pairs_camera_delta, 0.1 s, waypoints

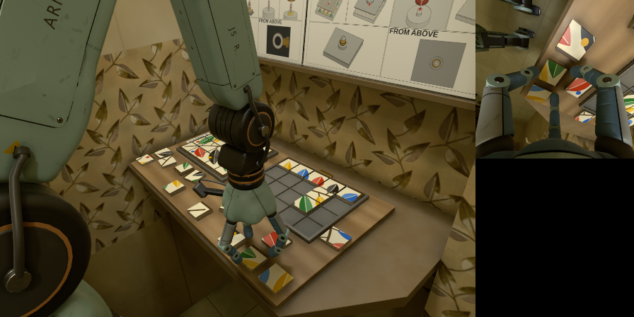R 28 163 595, 9 86 51, 76 -39 52, 57, tips 0 -36 146, 32 18 146, -32 18 147. Base. Camera 1294, -9 -85 -51

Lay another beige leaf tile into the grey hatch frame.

position x=+0 y=+5 z=+2 grip=-1 thumb thumb_x=+0 thumb_y=+0 thumb_z=+0 index index_x=+0 index_y=+0 index_z=+0 middle middle_x=-1 middle_y=+0 middle_z=+0 | base forward=-1 left=+0 turn_left=+0.0
